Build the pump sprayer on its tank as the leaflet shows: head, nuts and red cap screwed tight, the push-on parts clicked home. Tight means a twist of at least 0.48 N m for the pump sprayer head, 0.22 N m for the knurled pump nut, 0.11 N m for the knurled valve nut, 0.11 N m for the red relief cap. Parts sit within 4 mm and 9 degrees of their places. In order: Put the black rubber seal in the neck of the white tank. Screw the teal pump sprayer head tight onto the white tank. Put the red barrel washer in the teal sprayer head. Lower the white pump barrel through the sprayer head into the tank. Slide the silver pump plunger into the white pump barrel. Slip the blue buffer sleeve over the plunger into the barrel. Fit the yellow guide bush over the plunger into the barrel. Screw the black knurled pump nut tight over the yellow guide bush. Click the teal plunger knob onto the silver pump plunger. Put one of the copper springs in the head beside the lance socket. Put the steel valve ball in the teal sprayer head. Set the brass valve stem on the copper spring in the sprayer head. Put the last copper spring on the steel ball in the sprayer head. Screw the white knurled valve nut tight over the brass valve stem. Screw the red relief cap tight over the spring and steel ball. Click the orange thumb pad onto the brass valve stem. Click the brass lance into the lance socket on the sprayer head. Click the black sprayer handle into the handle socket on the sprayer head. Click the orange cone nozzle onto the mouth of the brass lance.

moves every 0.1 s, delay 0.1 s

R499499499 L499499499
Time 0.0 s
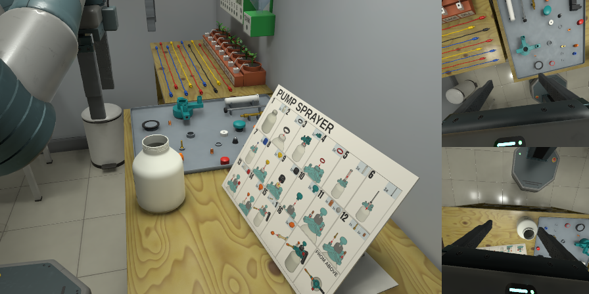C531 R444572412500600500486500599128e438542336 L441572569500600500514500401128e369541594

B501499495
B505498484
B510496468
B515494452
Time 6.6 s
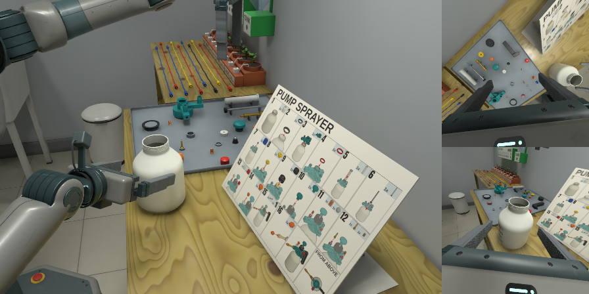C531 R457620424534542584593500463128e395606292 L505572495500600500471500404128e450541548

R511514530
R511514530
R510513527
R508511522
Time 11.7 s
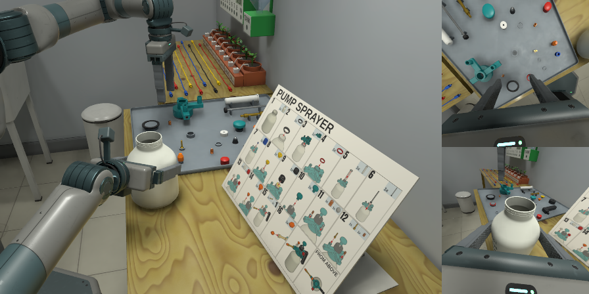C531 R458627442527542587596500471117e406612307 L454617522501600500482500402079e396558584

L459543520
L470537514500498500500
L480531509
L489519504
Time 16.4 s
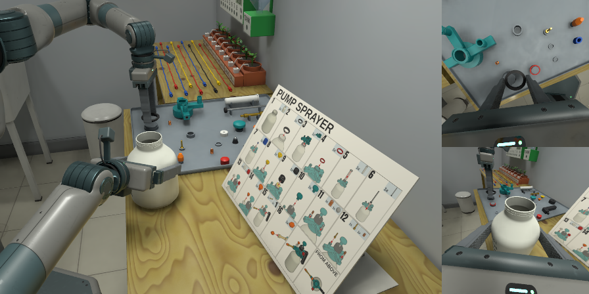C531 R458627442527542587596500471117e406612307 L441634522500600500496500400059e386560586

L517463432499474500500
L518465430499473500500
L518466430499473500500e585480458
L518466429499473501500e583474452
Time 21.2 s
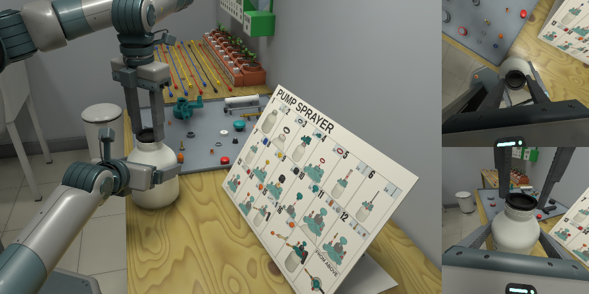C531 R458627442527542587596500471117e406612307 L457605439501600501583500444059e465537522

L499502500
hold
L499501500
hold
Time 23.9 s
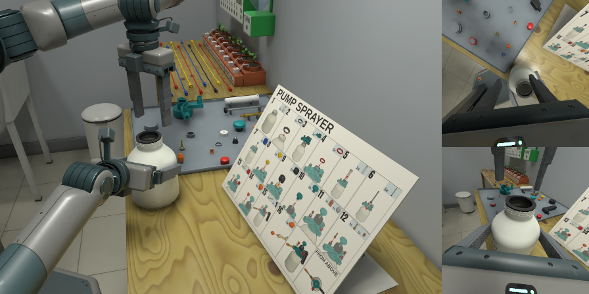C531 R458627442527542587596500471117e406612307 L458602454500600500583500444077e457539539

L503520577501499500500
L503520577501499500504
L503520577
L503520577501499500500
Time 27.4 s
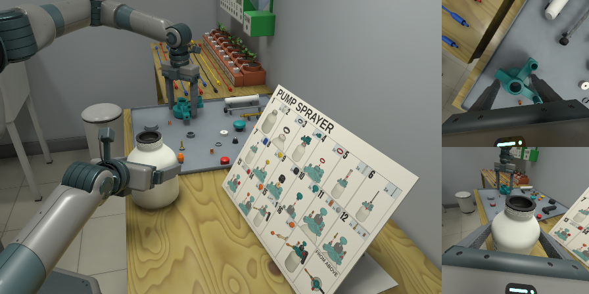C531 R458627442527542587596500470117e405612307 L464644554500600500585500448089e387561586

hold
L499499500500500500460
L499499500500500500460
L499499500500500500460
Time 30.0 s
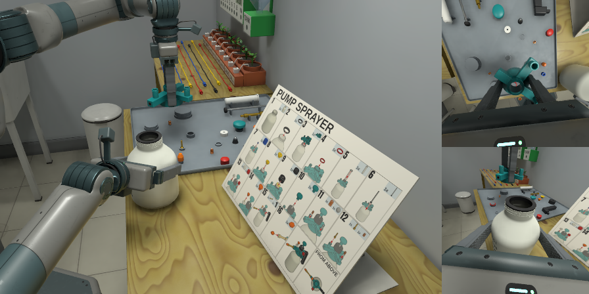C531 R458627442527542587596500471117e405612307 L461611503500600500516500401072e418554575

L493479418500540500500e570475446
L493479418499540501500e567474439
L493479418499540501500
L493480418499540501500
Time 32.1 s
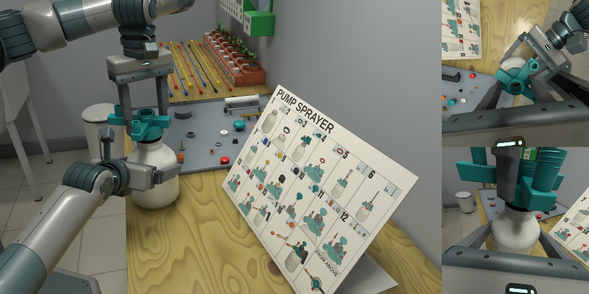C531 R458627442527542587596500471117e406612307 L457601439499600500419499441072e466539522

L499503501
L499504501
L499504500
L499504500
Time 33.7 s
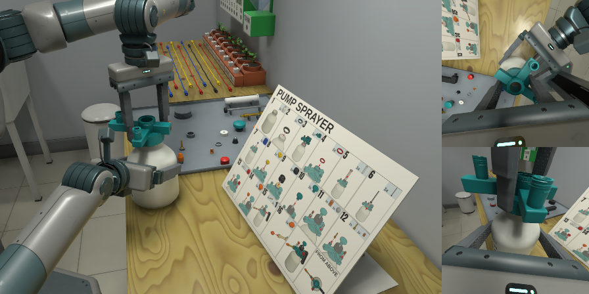C531 R458627442527542587596500471117e405612307 L457605439499600500419499441072e466542523

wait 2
L499500500500516499500
L499500500500532499500
L499500500500551499500e502507497
L499500500500563499500
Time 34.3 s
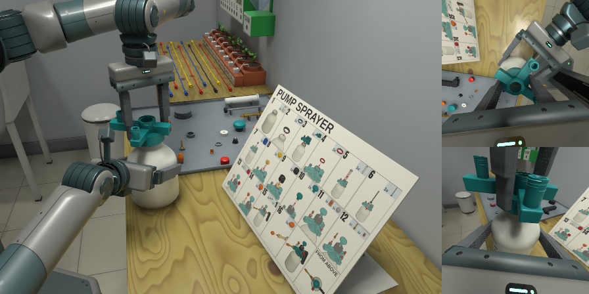C531 R458627442527542587596500471117e405612307 L457605439499600500413499451072e466542523

L499500500500571499500
L499500500500574499500e502507498
L499500499500575499500
L499500499499575499500
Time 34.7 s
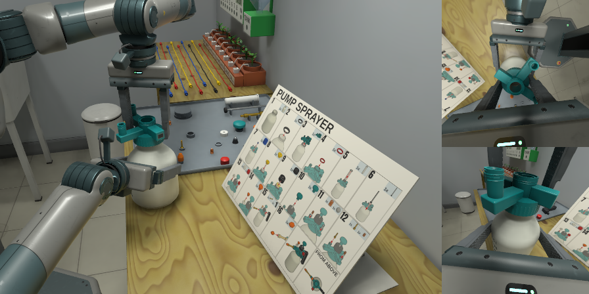C531 R458627442527542587596500470117e405612307 L457606439499600501402499518072e467545522

L499500499499576499500
L499500499499576500500
L499500499499576500500e501510500
L499500499499576500500
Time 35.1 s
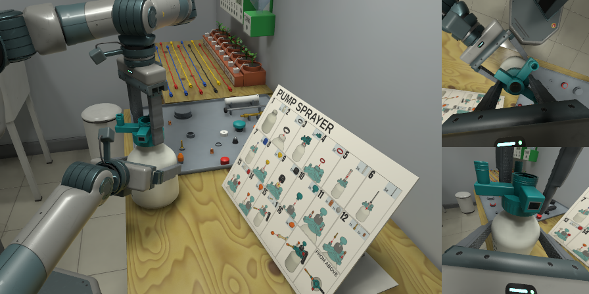C531 R458627442527542587595500470117e405612307 L457606439500600502444499583072e467547521

L499500499499575500500
L498500499499575500500
L498500499499575500500e500509501
L498500499499576501500
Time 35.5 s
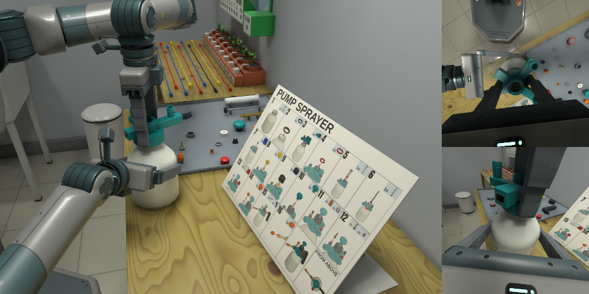C531 R458627442527542587596500470117e405612307 L457606439501600501520499598072e468550521

L498500499499576501500
L498500499499575501500
L498500499499569501500
L498500500499560501500e499507501
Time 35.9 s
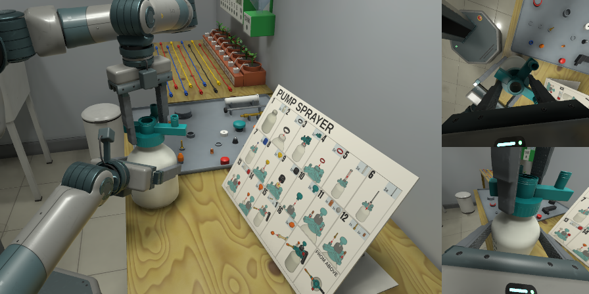C531 R458627442527542587596500470117e405612307 L457606439501600500584499554072e468553521

L498500500500542501500
hold
hold
hold
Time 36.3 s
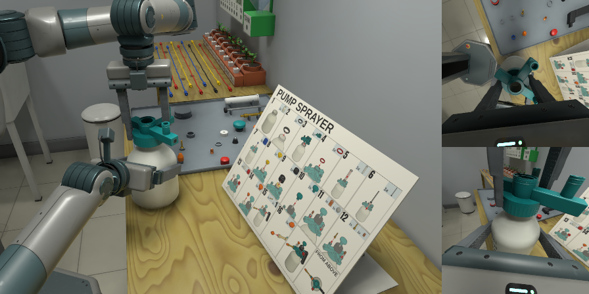C531 R458627442527542587596500470117e406613307 L457606439501600499600499505072e468554521

hold
hold
L498500500500500501518
hold
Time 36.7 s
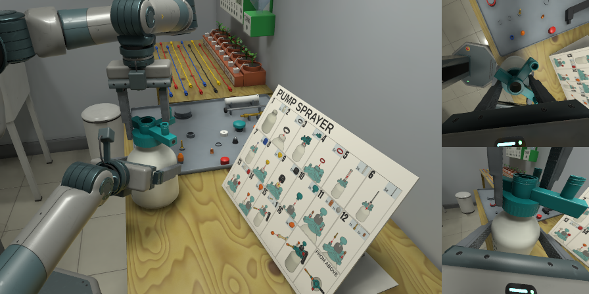C531 R458627442527542587596500470117e406613307 L457606439501600499600499502072e468554521

hold
hold
L499498499500500500494
L499493499500500501500
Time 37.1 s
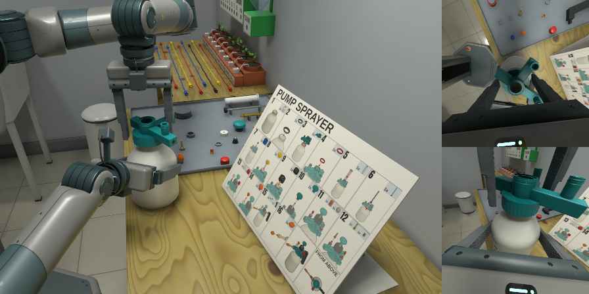C531 R458627442527542587596500470117e406613307 L456606439500600499600500502090e468554522

L499487499
L499480499
L499476500
L499477500
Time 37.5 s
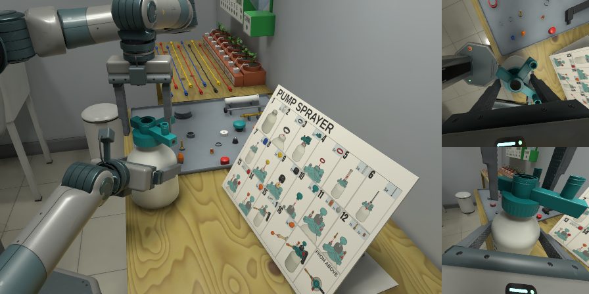C531 R458627442527542587596500471117e406613307 L456603439500600499600500502084e468553521

L499480500500500500476
hold
hold
hold
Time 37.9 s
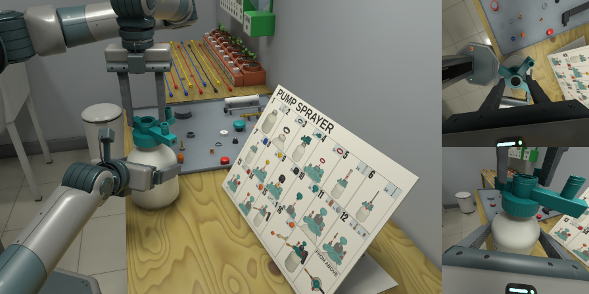C531 R458627442527542587596500471117e406613307 L456597439499600499600501502060e468549521

L499498499501498500493
L499498499501484500500
L499499499500466500500
L499499500500446500500e498492504
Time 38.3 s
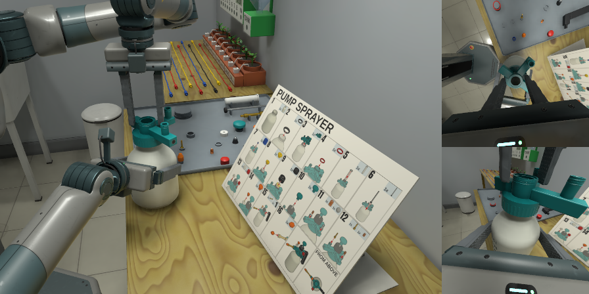C531 R458627442527542587596500471117e406613307 L457597439499600500600501509053e468549520

L499499500500432500500
L499499500500424500500
L499499499500421500500e497486504
L499499500500419500500
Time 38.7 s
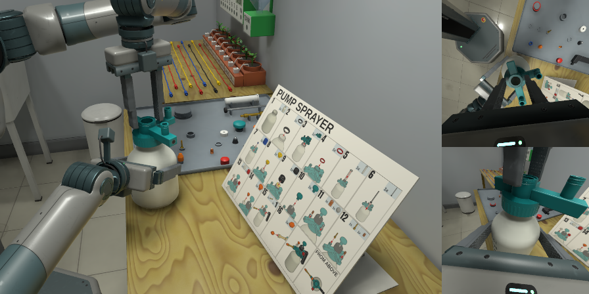C531 R458627442527542587596500471117e405612307 L457597439500600499571501571053e467546521

L499499500500419500500
L499499500500419500500
L499499500500419500500e497487502
L499499499500418500500
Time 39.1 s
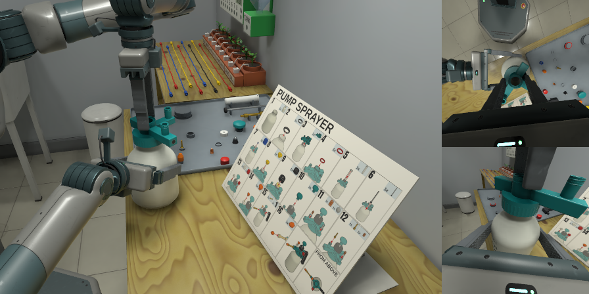C531 R458627442527542587596500471117e405612307 L457597439500600499493501600053e466542522

L499499500500418500500
L499499500500418500500e497487500
L499499500500418500500
L499499500500419500500e496484500
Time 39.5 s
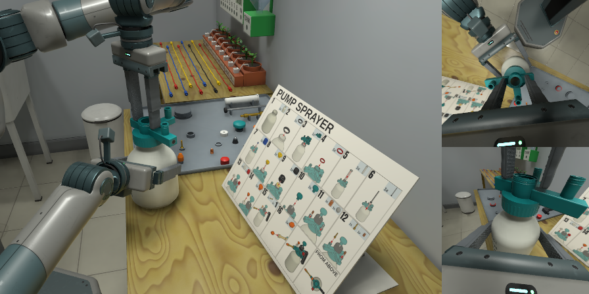C531 R458627442527542587596500471117e405612307 L457597439501600500420501560053e465538523

L499499499500419500500
L499499500500419500500
L499499500500418500500
L499499500500418500500e496485499
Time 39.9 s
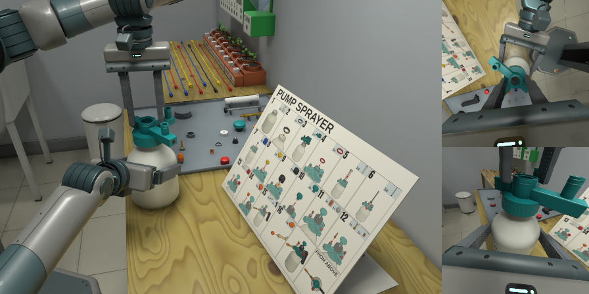C531 R458627442527542587596500471117e405612307 L457597439501600500402501479053e464533523

L499499500500418500500
L499499499500418500500
L498499500500419500500e496485499
L498499499500419500500
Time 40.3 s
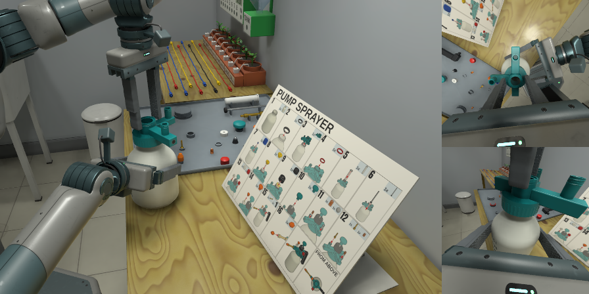C531 R458627442527542587596500471117e406612307 L457597439501600501453501412053e463528523

L498499500500419500500
L499499500500418500500e495486500
L499499500500419500500
L499499499499425500500e494485500
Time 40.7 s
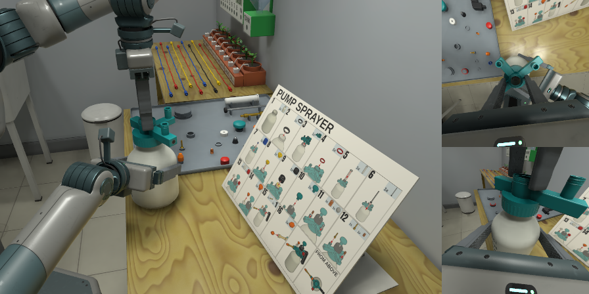C531 R458627442527542587596500471117e405612307 L456597439500600501536501407053e461524523

L499499499499436500500
L499499499500455500500
L499499500500475500460
L499499500500489500460
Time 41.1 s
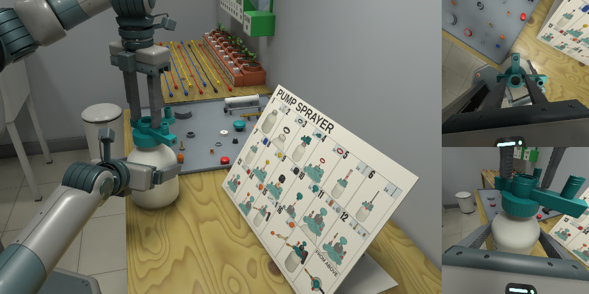C531 R458627442527542587596500471117e405612307 L457597439499600500585501447051e459519523

L499499500500496500462
hold
L498499500500503500500
L498499500500517500500
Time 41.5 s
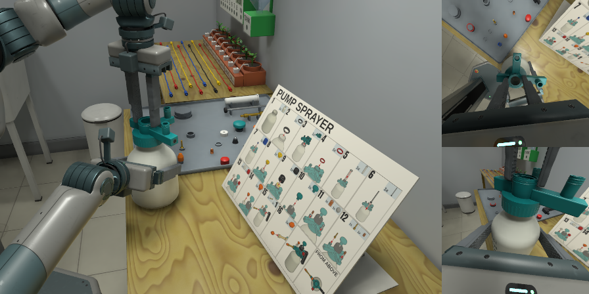C531 R458627442526542587596500471117e405612307 L457597439499600500588501452038e459519523

L498499500500535500500
L499499500500554500500e504511500
L499500500500568500500
L499500500500576500500
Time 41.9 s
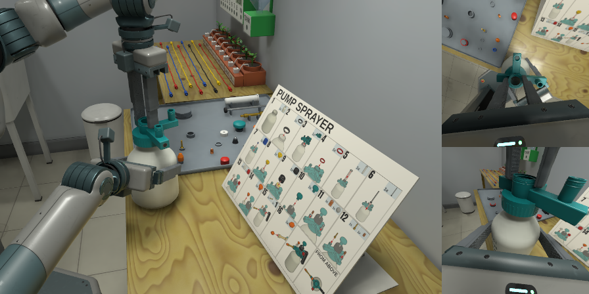C531 R458627442527542587596500470117e405612307 L457597439499600501565501424038e460521523

L499500500500580500500e506516500
L499500500500581500500
L499500500500582500500
L499500500500582500500
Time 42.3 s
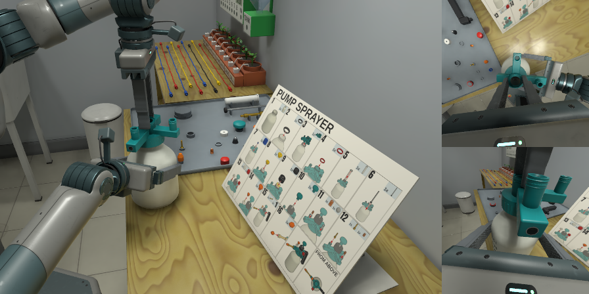C531 R458627442527542587596500470117e406613307 L457597439500600501488501401038e462525523

L499500499500582500500e506516499
L499500499500582500500
L499500499500582500500
L499500499500582500500e505517500
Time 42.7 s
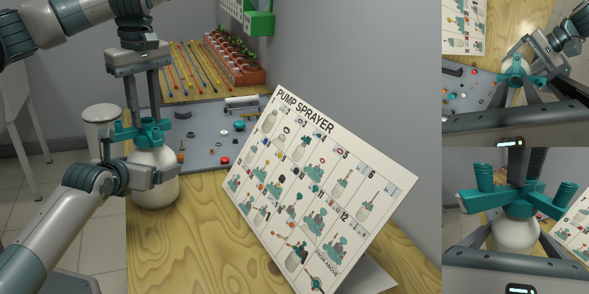C531 R458627442527542587596500470117e405612307 L457597439501600501417501445038e463530523

L499500499500582500500
L499500499500583500500e504516501
L499500499500583500500
L498500499500582500500
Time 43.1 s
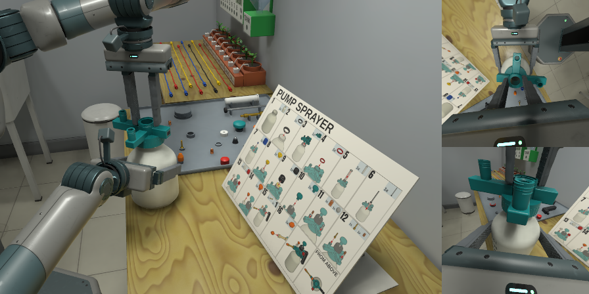C531 R458627442527542587596500470117e405612307 L457597439501600500404501528038e465535523

L498500499500582500500e503514500
L498500499500582500500
L498500499500582500500
L498500499500582500500
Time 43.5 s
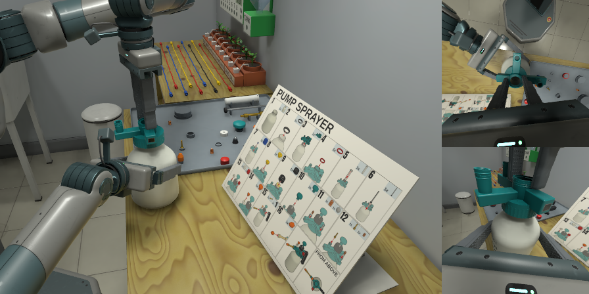C531 R458627442527542587596500470117e405613307 L457597439501600500459501591038e465539523

L498500499500582500500e503513498
L498500499500583500500
L498500500500583500500
L498500500500582500500
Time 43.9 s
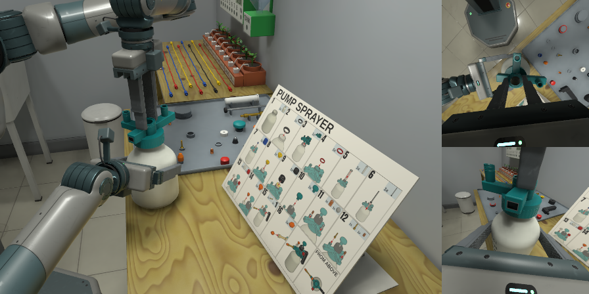C531 R458627442527542587596500470117e405613307 L457597439500600499543501591038e466543522

L498500500500581500500e503513496
L498500500500575500500
L498500500500565500500
L498500500500545500500
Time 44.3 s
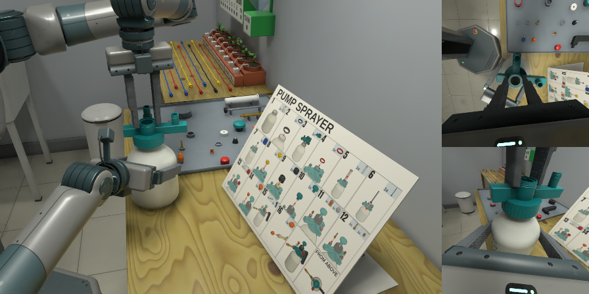C531 R458627442527542587596500470117e405612307 L457598439499600499596501529038e467547521

L498500500500526500500
hold
hold
hold
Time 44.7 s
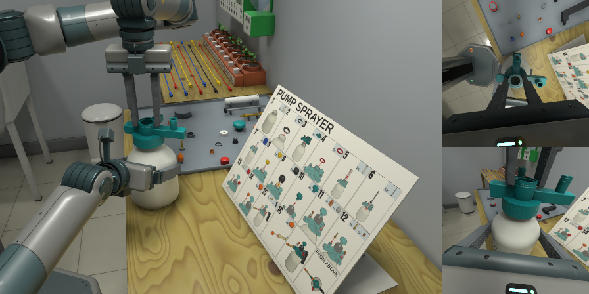C531 R458627442527542587596500470117e405612307 L457598439499600500600501500038e468549521

hold
L499500500500500500515
hold
hold
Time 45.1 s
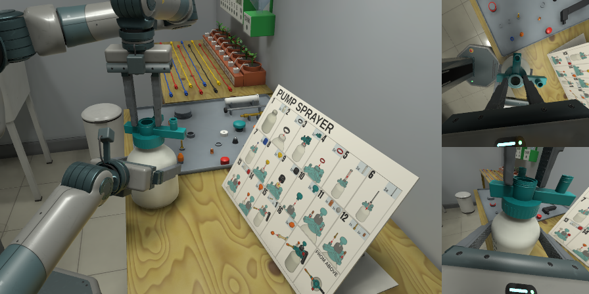C531 R458627442527542587596500470117e405612307 L457598439499600500600501499054e468549521

hold
L499499499500497500500
L499499499500483500500
L499499499501466499500
L499498500501446499500e499490501
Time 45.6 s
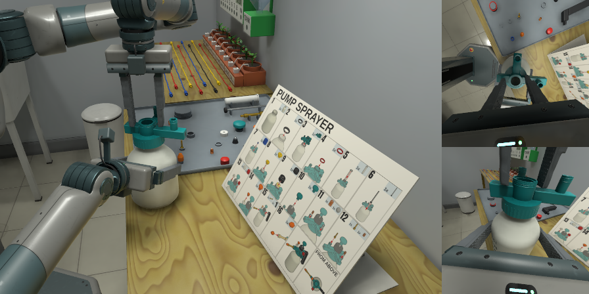C531 R458627442527542587596500471117e405612307 L457598439499600500600501502053e468549521

L499498500501432500500
L499498500500424500500
L499499500500420500500e497487503
L499499500500418500500
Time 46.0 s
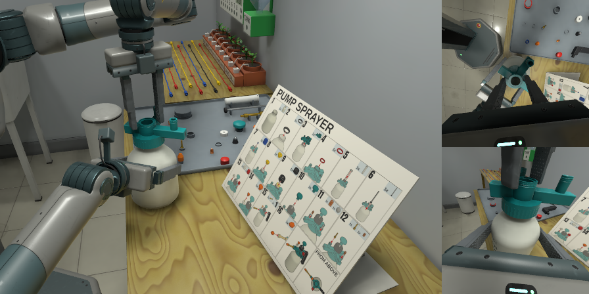C531 R458627442527542587596500471117e405612307 L457598439500600500580500560053e467546521

L499499499500418500500
L498499500500418500500
L499499500500418500500e496485502
L499499500500418500500
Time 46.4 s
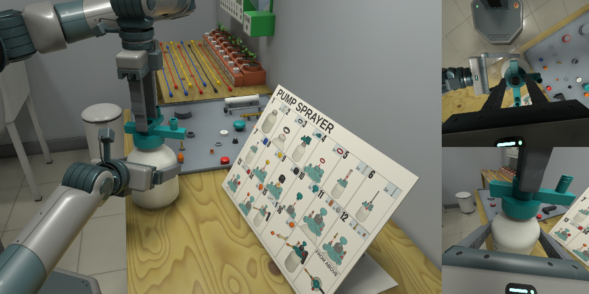C531 R458627442527542587596500471117e405612307 L457598439500600500506500600053e466542522

L499499500500418500500
L499499499500417500500
L499499499500417500500e497487500
L499499499500418500500
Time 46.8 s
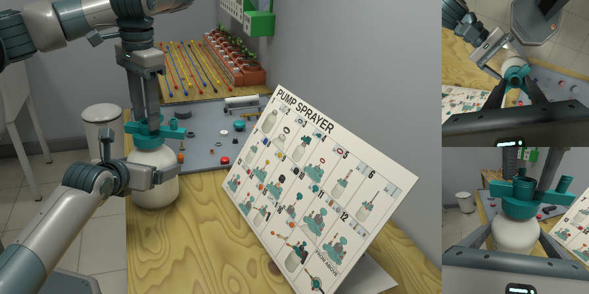C531 R458627442527542587596500471117e405612307 L457598439500600500428500569053e465538523

L499498500500418500500
L499499500500418500500e496484500
L499499500500418500500
L499499500500418501500
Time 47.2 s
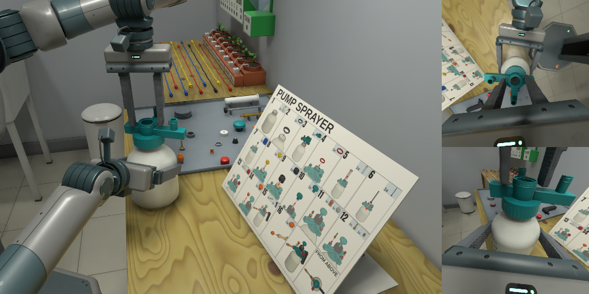C531 R458627442527542587596500471117e406612307 L457598439500600500401500490053e464534523

L498499500500418501500
L499499500500418500500e496486499
L499499500500418500500
L499499499500418500500
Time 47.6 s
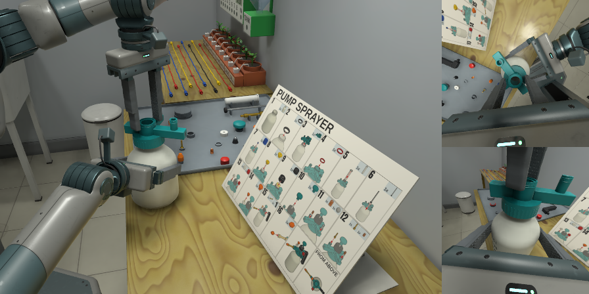C531 R458627442527542587596500471117e405612307 L457598439500600500443500418053e463529523

L499499499500417500500e496485499
L499499499500417500500
L499499500500419500500
L498499500500425500500e495484499
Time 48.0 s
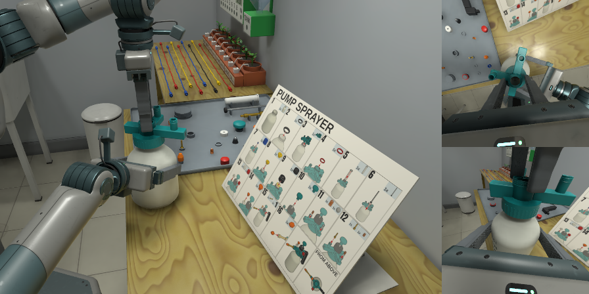C531 R458627442527542587596500471117e405612307 L457598439500600500526500404053e461524523

L498499500500435500500
L499499500500455500500
L499499499500474500460
L499499500500489500460
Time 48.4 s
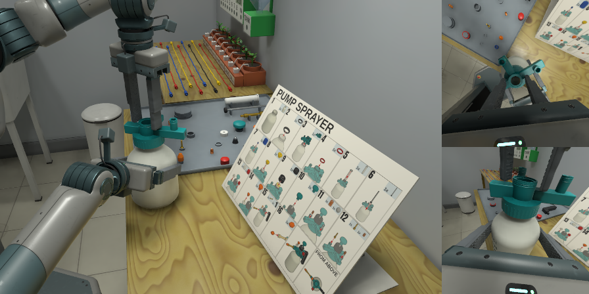C531 R458627442527542587596500471117e405612307 L456598439500600501583500445053e460520523

L499499499500496500460
L499499500500499500490
L499499500500503500490
L499499500500516500490
